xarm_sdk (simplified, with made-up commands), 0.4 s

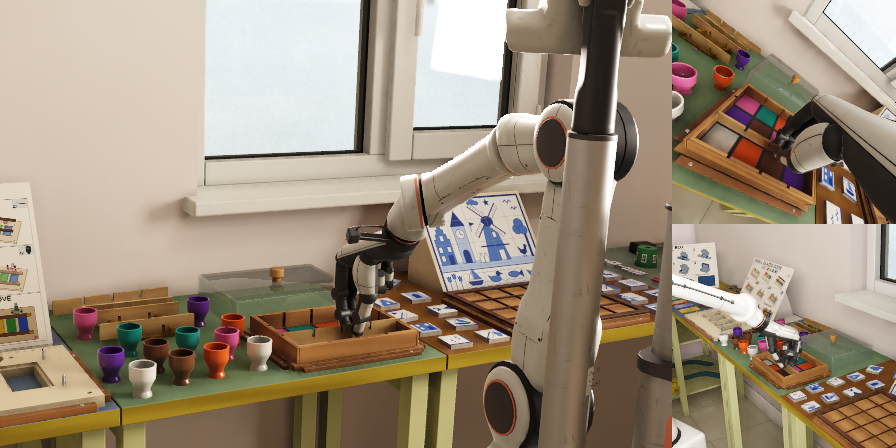R 519 -169 823, 7 -1 -100, 93 -35 7, 0, tips 22 58 176, 34 77 178, 9 78 177, -14 61 79, -31 59 72. Base. Camera -564 1143 1382, 64 -74 -22, -75 -66 4
arm.set_servo_cartesian([519.1, -168.8, 822.9, 175.9, -0.9, 69.3])
arm.set_gripper_position(0)
arm.move_thumb(21.5, 58.3, 176.1)
arm.move_index(34.0, 76.6, 177.7)
arm.move_middle(9.2, 77.5, 177.0)
arm.move_ring(-14.1, 61.0, 79.2)
arm.move_little(-30.9, 59.0, 72.3)
base.move(0.0, 0.0, 0.0)

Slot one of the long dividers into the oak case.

arm.set_servo_cartesian([519.5, -168.7, 819.4, 175.9, -1.0, 69.3])
arm.move_thumb(23.0, 69.3, 172.1)
arm.move_index(32.5, 70.6, 175.2)
arm.move_middle(8.7, 72.5, 174.5)
arm.move_ring(-14.3, 61.4, 78.6)
arm.move_little(-30.2, 58.5, 72.9)
base.move(0.1, 0.2, 0.0)
